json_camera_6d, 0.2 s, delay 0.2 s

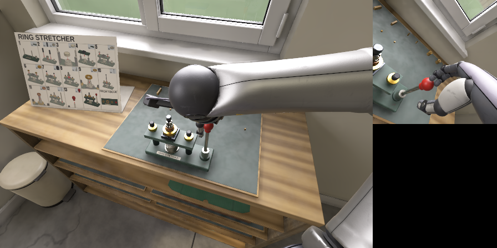R 48 4 425, 0 65 76, 49 -66 57, 39, tips 13 13 105, 20 66 105, 5 64 104, -8 34 55. Base. Head -12 49. Camera 1338, 0 -66 -75
{"arm": {"position": [0.048, 0.004, 0.425], "rotation": [-0.872, -0.370, 0.320, 0.489, -0.662, 0.569], "gripper": 0.039, "thumb": [0.013, 0.013, 0.105], "index": [0.020, 0.066, 0.105], "middle": [0.005, 0.064, 0.104], "ring": [-0.008, 0.034, 0.055]}, "base": [0.000, 0.000, 0.000], "head": [-0.211, 0.847]}

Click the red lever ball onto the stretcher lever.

{"arm": {"position": [0.048, 0.003, 0.422], "rotation": [-0.873, -0.364, 0.325, 0.488, -0.651, 0.582], "gripper": 0.040, "thumb": [0.013, 0.013, 0.105], "index": [0.020, 0.065, 0.106], "middle": [0.005, 0.067, 0.106], "ring": [-0.008, 0.034, 0.055]}, "base": [0.000, 0.000, 0.000], "head": [-0.211, 0.847]}
